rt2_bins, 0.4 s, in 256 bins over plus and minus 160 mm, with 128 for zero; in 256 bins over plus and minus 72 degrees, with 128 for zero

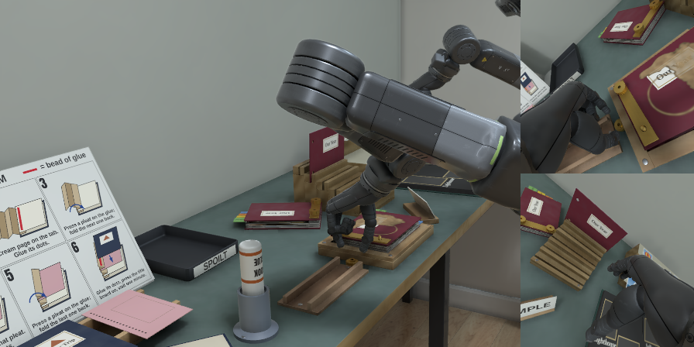R 457 -324 187, 0 0 -100, 100 0 0, 96, tips 15 -12 123, 21 106 124, 4 106 125, -13 107 122, -28 104 102. L 415 98 46, 1 0 -100, -100 1 -1, 19, tips 15 -23 124, 15 -71 125, 6 -43 74, -10 -40 66, -21 -39 59. Base. Camera -94 1082 495, 57 -78 -26, -82 -57 -6

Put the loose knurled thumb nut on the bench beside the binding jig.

0 128 128 128 128 128 128 0 128 128 128 128 128 128 128 128 128 128 128 128 128 128 128 128 128 122 128 128 128 205 128 128 128 128 128 128 128 128 128 128 128 128 128 128 128 128 128 128
